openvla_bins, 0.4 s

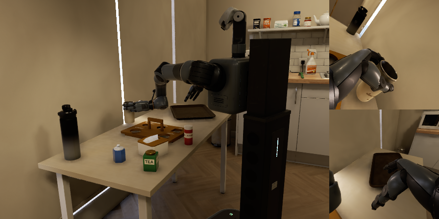R 152 -74 1758, -52 77 36, 30 -24 93, 96, tips 17 -13 122, 29 106 123, 6 107 125, -18 107 121. L -232 -26 1753, -81 5 59, 57 -19 80, 64, tips 17 -5 124, 27 -86 125, 6 -86 125, -14 -43 56. Base. Camera 1269, -3 -97 -24

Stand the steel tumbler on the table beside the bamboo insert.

128 128 128 128 128 128 255 128 128 128 128 128 128 128 128 128 128 128 128 129 139 131 128 128 126 131 128 128 128 128 128 128 128 128 128 128 128 128 128 128 128
